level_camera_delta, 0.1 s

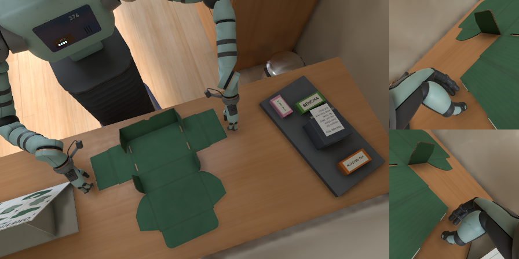R -438 959 146, 5 100 6, 42 3 -91, 25, tips 13 21 105, 18 58 105, 3 58 105. L 105 959 377, -8 100 1, -36 -4 93, 25, tips 13 -20 104, 18 -58 105, 3 -58 105. Base. Camera 983, -3 94 34, 100 3 0

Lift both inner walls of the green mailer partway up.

R503511503500500501500t501500500m500499501 L496511498500500500501t500500500m500500500 B500500500
